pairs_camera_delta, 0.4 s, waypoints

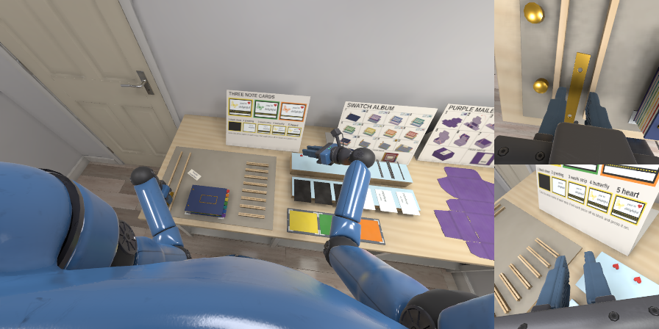R 267 -61 807, -57 -18 80, 76 -49 43, 22. L -376 164 848, 0 54 84, 99 12 -8, 28. Base. Head 11 57. Camera 843, 0 -54 -84

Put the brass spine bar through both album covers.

R: position x=+0 y=+0 z=+0 | L: position x=-9 y=+53 z=-34 rotation rx=-0.2 ry=-0.1 rz=+0.0 | base forward=+0 left=+0 turn_left=+0.0 | head pan=-0.1 tilt=+0.0
